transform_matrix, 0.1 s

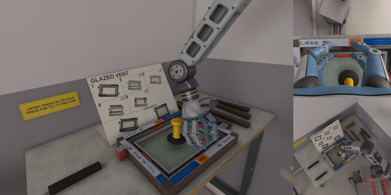R 514 354 75, -38 -18 -91, -41 91 -1, 44, tips 19 -30 146, 18 30 147, -18 32 146, -18 -31 147. Base. Camera 107 625 429, 91 -18 -37, -22 -97 -6
matrix: -0.826 -0.414 -0.382 0.514 -0.373 0.910 -0.179 0.354 0.422 -0.006 -0.907 0.075; gripper: 0.044; thumb: 0.019 -0.030 0.146; index: 0.018 0.030 0.147; middle: -0.018 0.032 0.146; ring: -0.018 -0.031 0.147
base: 0.000 0.000 0.000

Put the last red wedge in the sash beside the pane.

matrix: -0.826 -0.414 -0.383 0.498 -0.373 0.910 -0.179 0.366 0.423 -0.005 -0.906 0.067; middle: -0.018 0.028 0.146; ring: -0.018 -0.027 0.146
